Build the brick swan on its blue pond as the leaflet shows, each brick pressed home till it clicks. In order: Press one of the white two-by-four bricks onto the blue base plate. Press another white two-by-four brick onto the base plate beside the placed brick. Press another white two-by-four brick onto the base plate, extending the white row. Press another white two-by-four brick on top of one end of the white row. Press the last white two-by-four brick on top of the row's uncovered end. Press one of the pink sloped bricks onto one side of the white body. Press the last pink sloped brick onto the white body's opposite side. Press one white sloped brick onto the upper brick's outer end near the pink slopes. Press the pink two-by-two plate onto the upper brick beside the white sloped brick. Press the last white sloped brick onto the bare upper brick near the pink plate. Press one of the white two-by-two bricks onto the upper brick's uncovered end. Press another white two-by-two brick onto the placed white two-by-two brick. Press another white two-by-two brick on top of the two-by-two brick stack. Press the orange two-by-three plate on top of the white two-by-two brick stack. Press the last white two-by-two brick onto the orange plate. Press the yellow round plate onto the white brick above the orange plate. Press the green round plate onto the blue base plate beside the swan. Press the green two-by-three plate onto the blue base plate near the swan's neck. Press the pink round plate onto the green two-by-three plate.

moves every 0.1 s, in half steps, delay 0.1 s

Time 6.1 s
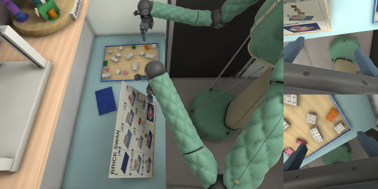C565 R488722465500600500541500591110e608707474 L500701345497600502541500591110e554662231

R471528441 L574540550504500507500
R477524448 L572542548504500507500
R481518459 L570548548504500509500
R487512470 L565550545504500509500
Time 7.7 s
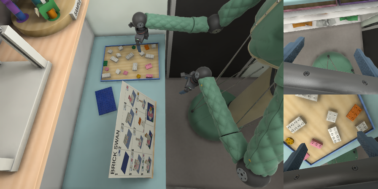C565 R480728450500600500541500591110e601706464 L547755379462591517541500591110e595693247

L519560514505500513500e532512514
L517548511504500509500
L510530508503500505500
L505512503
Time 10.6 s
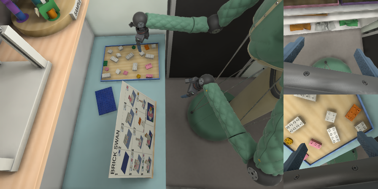C565 R481728451500600500541500591110e601708465 L549768377453586519537499593110e607696248

R521500527500504500500 B502502511
R521502529500504500500 B502502511
R523502531500506500500 B502502512
R523500533500506500500 B502502513
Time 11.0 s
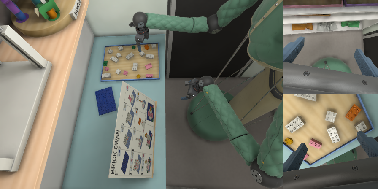C565 R481728451500600500541500591110e601709466 L548768373453586518534499594110e610696246

R523500535500506500500 B502502514
R525502537500506500500 B503502515
R526502539500506500500 B503502515
R526502540500506500500 B503502515
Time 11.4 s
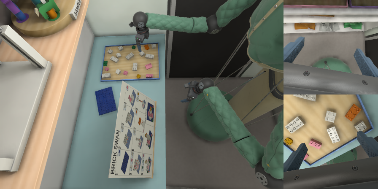C565 R481728451500600500541500591110e600710467 L547768369452586516530499595110e614696244

R527500540500506500500 B503502516
R527500542500506500500 B503503517
R529502542500508500500 B503503517
R530502545500508500500 B503503518
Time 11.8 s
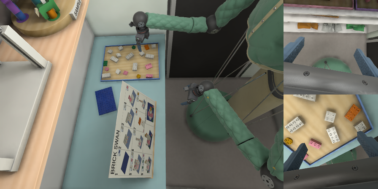C565 R481728451500600500541500591110e600711468 L546768363451586513525499597110e619696243

R530500547500508500500 B504503519
R531500549500508500500 B504503520
R532502550500508500500 B504503520
R534500548500508500500e532502528 B504503520
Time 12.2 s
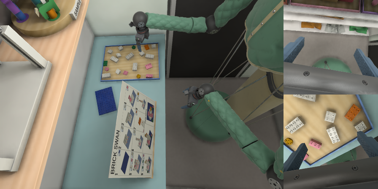C565 R481728451500600500542500591110e599712469 L545768357451586511520499598110e625696240

R535500551500508500500 B504503520
R536502553500508500500 B504503521
R535502554500508500500 B504503522
R536502557500510500500 B504503522
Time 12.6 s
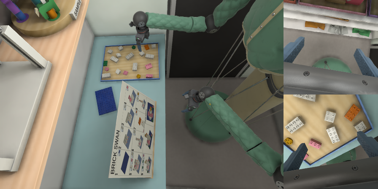C565 R481728451500600500541500591110e599713471 L544768350450586508514499599110e631696239

R538500555500510500500 B504504523
R539502556500510500500 B504504523
R538502557500510500500 B504503523
R537500557500508500500 B504503523
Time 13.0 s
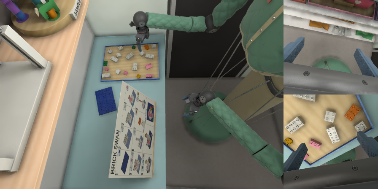C565 R482728451500600500542500591110e599713472 L544768343450586504507499600110e638696237

R539500561500508500500 B505504524
R540502562500510500500 B505504525
R540502558500510498500 B504504524
R541500561502510500500 B504504525
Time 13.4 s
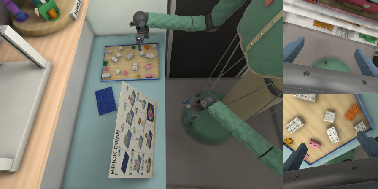C565 R481729452500600499542501591110e599713473 L544768335450586501500499600110e645696236

R541500563502510500500 B505504525
R543504562500510500500 B505503526
R541502563500512500500 B505504526
R542502564500512500500 B505504526
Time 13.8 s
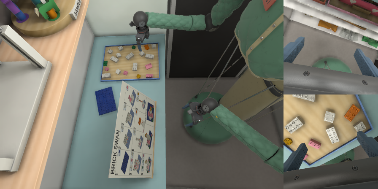C565 R482729452500600500542500591110e599712475 L545768326450586497493499600110e653696235

R543500563500510500500 B505504525
R543500562500510500500 B504504526
R542502561501510498500 B504504526
R545502563501510498500 B505504527
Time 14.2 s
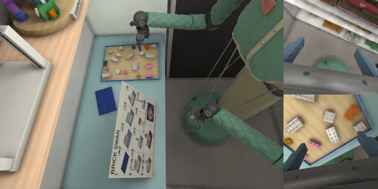C565 R482729452500600499542501591110e599711475 L547768318450586493485499599110e661696235

R544500564500510500500 B505504526
R542500565500512500500e551488530 B505504526
R544500565502512501500 B505504526
R543502566502510501500 B505504527
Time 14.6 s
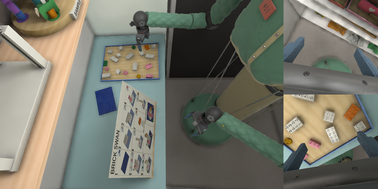C565 R482728452500600500542500591110e600709476 L549768309451586489478499597110e670696236

R543502563500510500500 B505504526
R544500565500510500500 B505504527
R543502564500512500500 B505504527
R543502563500510500500 B505504526
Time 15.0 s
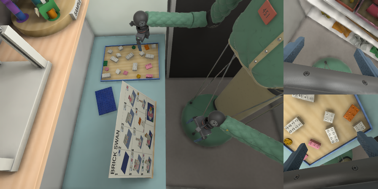C565 R482728452500600500542500591110e600707477 L552768301452586485470499595110e678696237

R544502563501510498500 B505504525
R543500564501510498500 B505504526
R541500562500510500500 B504504526
R543500562502510501500 B504504526
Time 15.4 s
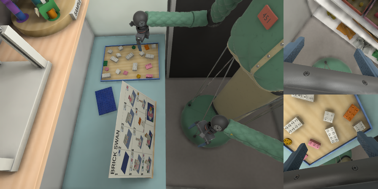C565 R482728452500600500542500591110e601704476 L556768293453586482463499593110e686696239

R543500564502512501500 B505504526
R540502561500510500500 B505503525
R540502560500510500500 B505503525
R542502560500510500500 B505504525
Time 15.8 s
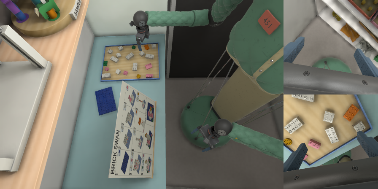C565 R482728452500600500542500591110e602702474 L560768286455586478456499590110e694696241

R540502558500510500500 B504504524
R541502557500510500500 B504504524
R540500558500510500500 B504503524
R537500557501510499500 B505503523
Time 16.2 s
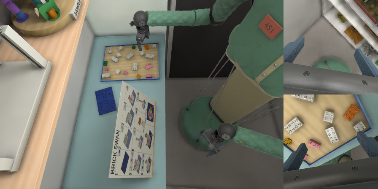C565 R482729452500600499542501591110e603699472 L565768279456586475450499586110e701696244

R536502555501508499500 B504504522
R536502554501508501500 B504504522
R538500552501510501500e545482511 B504503522
R536500554500510500500e544482510 B504503522
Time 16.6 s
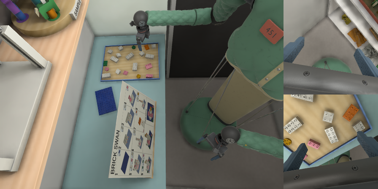C565 R482728453500600500542500591110e604695470 L569768273458586472444499583110e708696247

R532502552500508500500 B504503521
R533502551500508500500 B504503521
R534502550500508500500 B504503521
R532502546500508500500 B504503520
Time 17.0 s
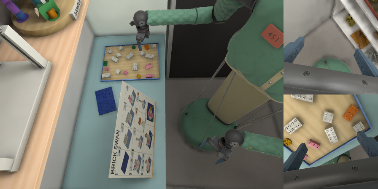C565 R482728453500600500543500591110e605692469 L574768267460586470439499579110e714696251

R531502544502508499500 B504503519
R529500546502508499500 B503503519
R530502545500508500500 B503503518
R530502543500506500500 B503503517
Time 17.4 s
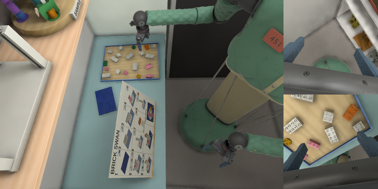C565 R482728453500600500543500590110e605689466 L578768263462586467435499576110e719696254

R527502540500506500500 B503503517
R527500540500506500500 B503502517
R525502539500508500500 B503502516
R522502536501506502500 B503502515
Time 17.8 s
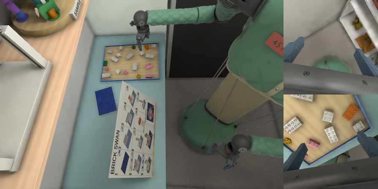C565 R482728453500600499542500591110e606686464 L582768259463586466431499572110e723696257

R523502535501506502500 B503502514
R525500534500506500500 B503502514
R522502531500506500500 B502502513
R518502529502504499500 B502502513
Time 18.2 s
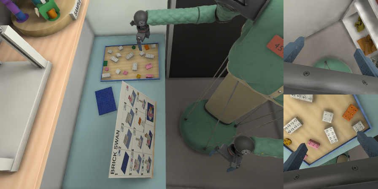C565 R482728453500600499543501590110e607684462 L586768256465586464428499569110e727696260

R518502529502504499500 B502502512
R517502525500504500500 B502502511
R516502523500504500500 B502502510
R516500523500504500500 B502501510
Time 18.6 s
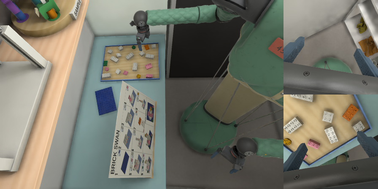C565 R482728453500600500542500591110e607682460 L589768254466586463426499567110e730696263

R515500522500504500500 B502501509
R512502518500504500500 B502501508
R511502517 B502501507
R511502517500502500500 B501501507
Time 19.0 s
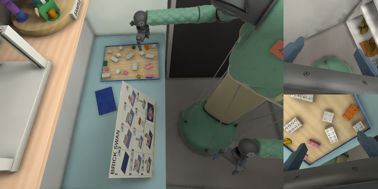C565 R482728452500600500543500590110e607681459 L591768252467586462424500565110e732696265

R510502515500502500500 B501501506
R508502511500502500500 B501501505
R507502510500502500500 B501501504
R505502509500502500500 B500501503
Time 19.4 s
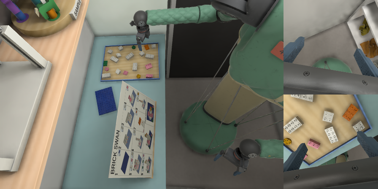C565 R482728453500600500542500591110e607680458 L593768251468586461423499564110e733696266

R504502507 B500500503
hold
R501502502
B500500501
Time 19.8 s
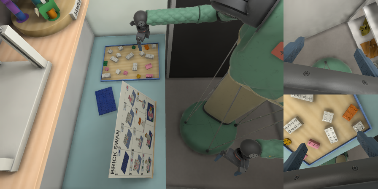C565 R482728453500600500542500591110e607680458 L593768250468586461423500563110e734696267

hold
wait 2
E498500
E484500
E459500
